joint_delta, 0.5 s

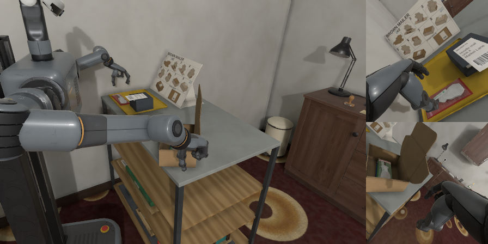R joints 9 108 -22 134 78 -25 24, 510 -271 966, 12 8 -99, 85 50 15, 39, tips 17 8 124, 27 84 125, 6 44 75, -13 40 67. L joints -45 46 54 120 67 -70 3, 287 638 940, 0 1 -100, -94 -35 0, 72, tips 17 -2 123, 28 -91 125, 6 -91 125, -13 -40 67. Torso joints 619. Base. Camera 307 -894 1447, 23 86 -46, 97 -23 5

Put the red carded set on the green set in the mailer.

R500499500500499499501501t500500500i500500500m500500500r500500500 L504472451483474543468499i500500500m500500500r500500500 B500500500
